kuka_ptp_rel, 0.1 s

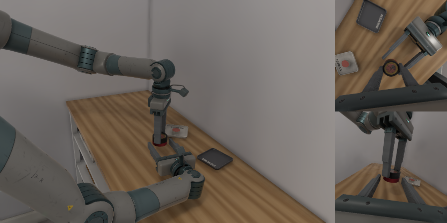R joints 28 -2 -15 54 -84 73 -98, 640 113 892, 6 100 -3, 100 -6 0, 76. L joints 62 25 -71 88 64 -95 -161, 640 123 922, 0 0 -100, -63 -78 0, 57. Torso joints 830. Base. Camera 255 -688 1433, 41 81 -41, 90 -43 5

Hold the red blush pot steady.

R: PTP_REL {A1 0.14, A2 -0.30, A3 -0.12, A4 -0.31, A5 -0.10, A6 -0.24, A7 -0.12}
L: GRIP(46.7)
